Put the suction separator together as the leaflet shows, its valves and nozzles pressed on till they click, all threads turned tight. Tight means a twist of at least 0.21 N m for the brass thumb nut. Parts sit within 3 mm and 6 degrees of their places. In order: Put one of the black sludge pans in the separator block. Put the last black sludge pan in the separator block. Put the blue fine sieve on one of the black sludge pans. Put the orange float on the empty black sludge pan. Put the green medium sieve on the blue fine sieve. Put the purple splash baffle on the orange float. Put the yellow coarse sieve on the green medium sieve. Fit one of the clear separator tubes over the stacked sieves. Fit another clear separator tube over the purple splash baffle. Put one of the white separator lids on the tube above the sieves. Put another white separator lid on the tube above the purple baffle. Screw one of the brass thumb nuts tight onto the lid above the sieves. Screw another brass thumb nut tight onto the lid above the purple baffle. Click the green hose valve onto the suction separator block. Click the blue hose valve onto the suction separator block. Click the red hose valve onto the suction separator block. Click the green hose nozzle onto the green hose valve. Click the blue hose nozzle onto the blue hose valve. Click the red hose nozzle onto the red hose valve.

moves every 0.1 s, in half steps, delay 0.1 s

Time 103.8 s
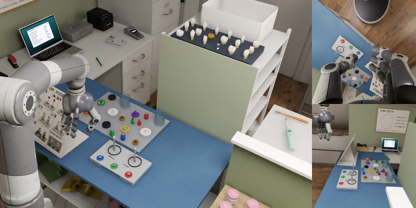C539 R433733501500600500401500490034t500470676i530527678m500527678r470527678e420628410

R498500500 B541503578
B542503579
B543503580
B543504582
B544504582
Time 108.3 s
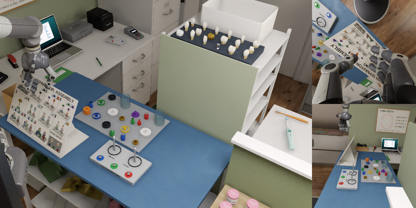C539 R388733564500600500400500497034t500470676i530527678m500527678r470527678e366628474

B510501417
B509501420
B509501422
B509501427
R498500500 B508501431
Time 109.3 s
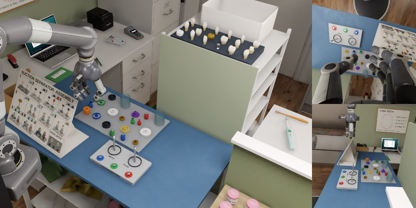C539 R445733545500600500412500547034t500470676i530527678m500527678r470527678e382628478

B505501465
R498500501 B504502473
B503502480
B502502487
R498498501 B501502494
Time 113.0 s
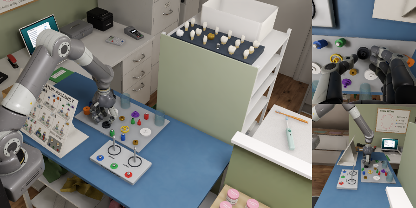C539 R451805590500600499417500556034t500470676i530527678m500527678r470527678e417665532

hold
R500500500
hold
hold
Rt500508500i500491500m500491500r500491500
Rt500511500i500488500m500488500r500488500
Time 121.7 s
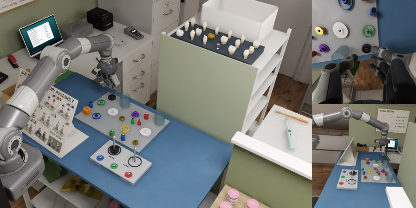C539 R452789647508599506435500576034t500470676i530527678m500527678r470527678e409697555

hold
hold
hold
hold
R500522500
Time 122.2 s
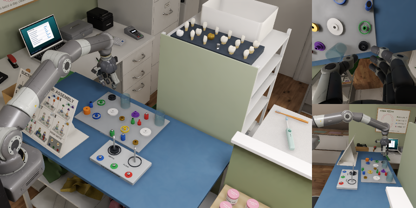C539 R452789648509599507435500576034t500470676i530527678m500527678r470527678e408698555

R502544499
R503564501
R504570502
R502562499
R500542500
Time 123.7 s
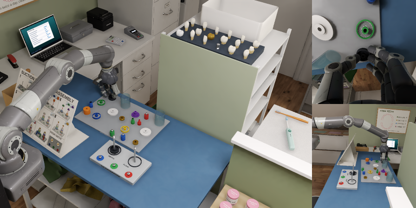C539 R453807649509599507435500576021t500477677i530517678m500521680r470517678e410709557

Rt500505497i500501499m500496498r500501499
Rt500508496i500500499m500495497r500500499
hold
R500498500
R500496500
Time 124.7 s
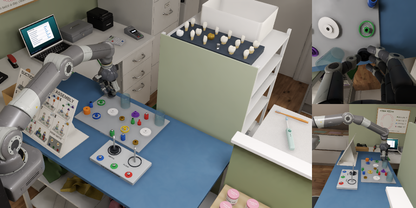C539 R454797645509599508435500576022t500480675i530517677m500525679r470517677e410697554

R526432423501494502500
R529448409498494501500
R529464402498494501500e507412446
R531474401498494501500
R533480397498494501500
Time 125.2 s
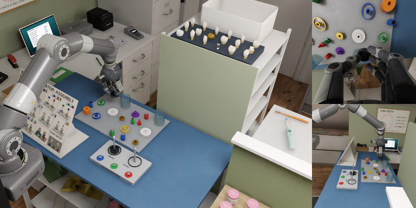C539 R461784621508599509430499572022t500480675i530517677m500525679r470517677e412669539

R535484396498494501500
R532488396499494503500
R531488397499494503500
R533488397498496501500
R533488397498496501500
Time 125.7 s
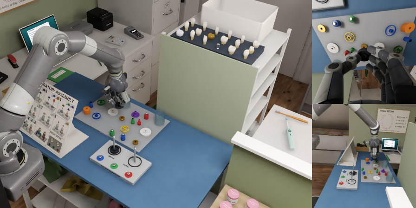C539 R469780595507599510427498568022t500480675i530517677m500525679r470517677e416657525

R532488398498494501500
R532488398498494501500
R533488397500494500500
R532488396501494502500
R531488397499494503500
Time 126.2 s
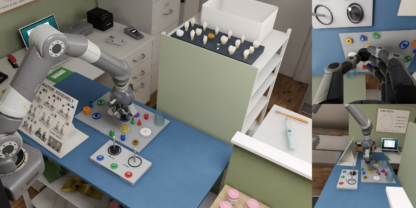C539 R479777564506599511423497563022t500480675i530517677m500525679r470517677e419646504

R532490398498494501500
R532490398500494500500
R532490398501494502500
R532494398499494503500
R532498403498494501500
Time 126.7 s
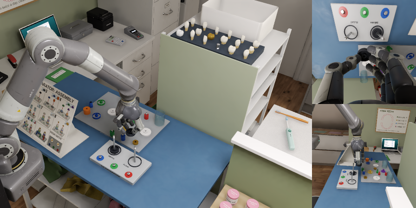C539 R487774539504599512419496559022t500480675i530517677m500525679r470517677e420642492

R524504424
R515508448500498500500
R506510475
R501510494
R500506500
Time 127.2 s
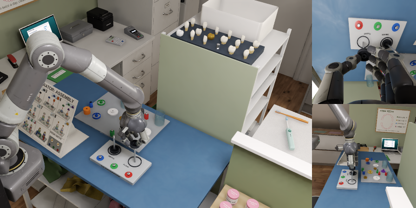C539 R491776524503599512418496557022t500480675i530517677m500525679r470517677e423641484

R500502500
hold
hold
R500510500
R500518500499500498500
R499528498
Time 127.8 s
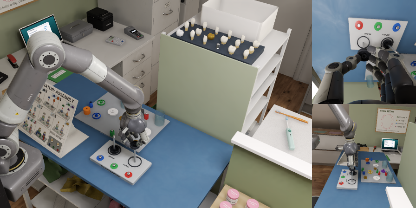C539 R491778523504599511418496557022t500480675i530517677m500525679r470517677e424642485

R500538500
R500558500502500499500e530524514
R502572499
R500576500
R500572500
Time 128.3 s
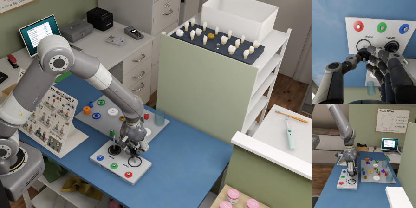C539 R492793523504599512418497557021t500480675i530517677m500524679r470517677e433649488

R500556500t500505498
R500536500
R499516498
R499504498
hold
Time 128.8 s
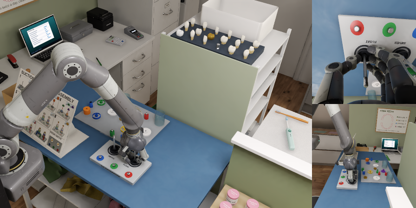C539 R492804523504599512418497557021t500480675i530517677m500525679r470517677e438654490

R500500500
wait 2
Rt500504499m500493498
Rt500498499i500504500m500497498r500504500
Rt500492501i500509501m500501499r500509501
Rt500490501i500510501m500503499r500510501
Rm500504500
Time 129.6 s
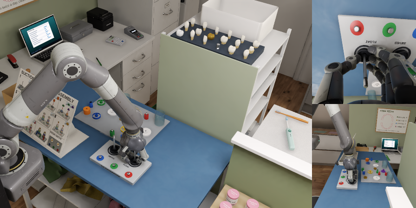C539 R492804523505599512418497557025t500477675i530522678m500525678r470522678e438654490

Rm500503500
Rm500501500
hold
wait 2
R500486500
R500460500
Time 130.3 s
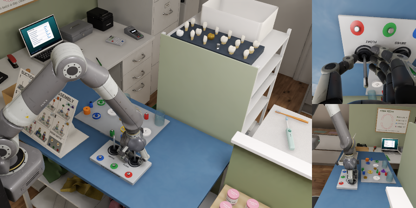C539 R492804523505599512418497557034t500470676i530527678m500528678r470527678e438653489

R498430501
R497406502
R491398512499506503500
R480400529498514504500
R468422550498522504500
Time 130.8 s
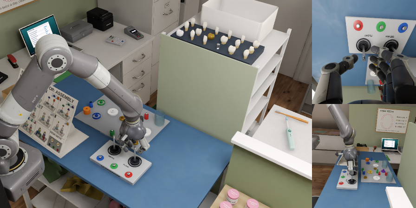C539 R491784524505599512419497558034t500470676i530528678m500528678r470527678e426644486

R454454570499530506500
R445488583497536507500
R446514587497538507500
R444528588499538506500
R445532586498538504500
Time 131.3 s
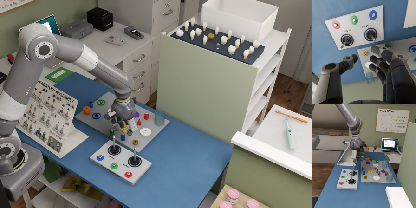C539 R477775546503600509442495581034t500470676i530528678m500528678r470528678e415641498

R444532584498536504500e482520567
R442532585498536504500
R443532587498538504500
R445532586499538503500
R445532586499538503500
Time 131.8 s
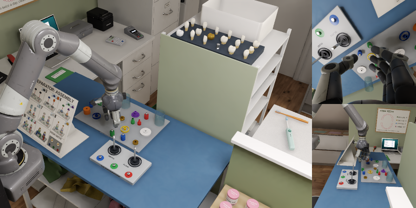C539 R461784569502600505475496597034t500470676i530528678m500528678r470528678e410647517

R444532584499538503500
R444534584497538502500
R444534584497538502500
R445532586498536501500
R445532583498536501500
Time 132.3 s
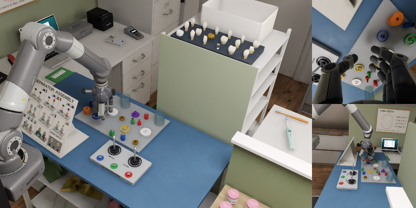C539 R446793592501600501512499599034t500470676i530528678m500528678r470528678e401659535

R452528571498532501500
R465520554500524500500
R479512531501514502500
R491504512
R498500504
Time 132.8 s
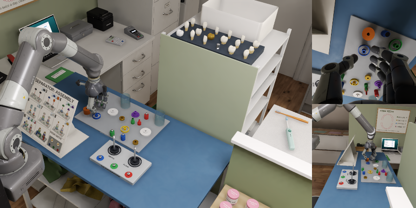C539 R436799607500600499533501594034t500470676i530528678m500528678r470528678e396667543

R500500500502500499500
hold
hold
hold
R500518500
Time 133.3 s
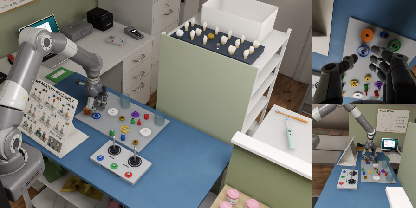C539 R436799608500600500534500594034t500470676i530528678m500528678r470528678e396667543

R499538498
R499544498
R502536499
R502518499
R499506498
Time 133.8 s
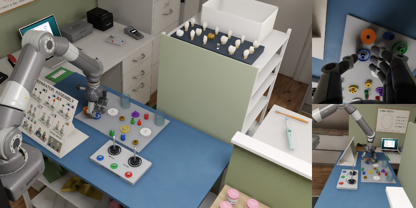C539 R436808607500600500534500594034t500470676i530528678m500528678r470528678e398672546

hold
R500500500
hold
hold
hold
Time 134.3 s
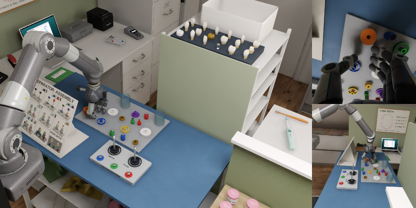C539 R436808607500600500534500594034t500470676i530528678m500528678r470528678e398672546

hold
hold
R500480500
R500460500
R499456498
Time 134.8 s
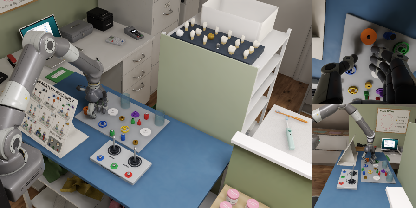C539 R436805607500600500534500594034t500470676i530528678m500528678r470528678e397669545

R500464500
R500480500e489492497
R501492502
hold
hold
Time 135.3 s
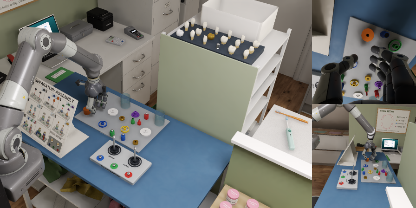C539 R436799607500600500534500594034t500470676i530528678m500528678r470528678e395666543

hold
R512498481
R524496462
R535494446
R540494438
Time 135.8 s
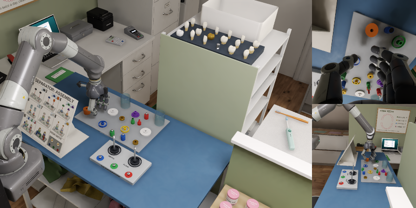C539 R439799602500600500534500594034t500470676i530528678m500528678r470528678e397665541

R534496449
R525498464
R512500481
R503500493
hold
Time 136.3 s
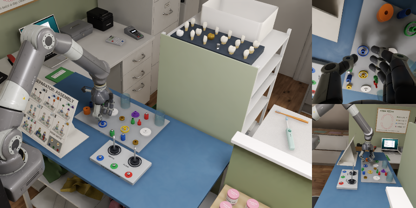C539 R446798592500600500534500594034t500470676i530528678m500528678r470528678e401660536

hold
R501522494
R504544491
R505550492
R502540496
R501522497
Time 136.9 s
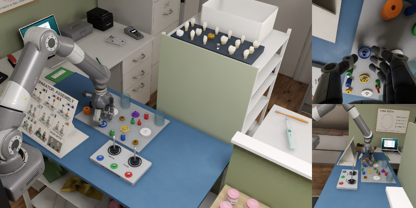C539 R447805590500600500534500594034t500470676i530528678m500528678r470528678e403664538

hold
R500500500
hold
hold
R496500500
R494500501
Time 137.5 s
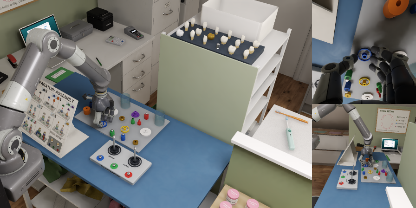C539 R447808590500600500534500594034t500470676i530528678m500528678r470528678e404665539

hold
hold
hold
Rt500508500i500492500m500492500r500492500
Rt500512500i500488500m500488500r500488500
Rt500512500i500488500m500488500r500488500
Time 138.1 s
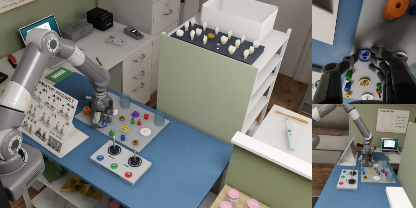C539 R446808590500600500534500594024t500475676i530522678m500522678r470522678e404665540

Rt500501500i500499500m500499500r500499500
Rt500504498i500500499m500498498r500500499
Rt500507497i500500499m500496498r500500499
Rt500508497i500498499m500495498r500498499
Ri500498499r500498499
